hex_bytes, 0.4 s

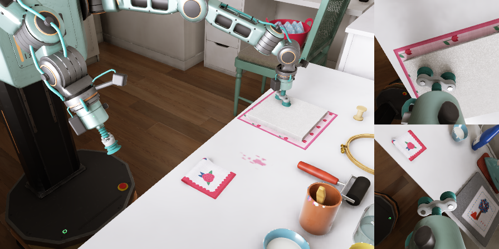R -161 454 538, 43 87 -23, 35 -39 -85, 40. L 338 629 996, 7 100 2, 30 0 -95, 40. Camera 647, 0 59 81, 100 0 0

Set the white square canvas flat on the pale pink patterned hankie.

7FF8008008008008000007F97F46ED7AE8617FB000
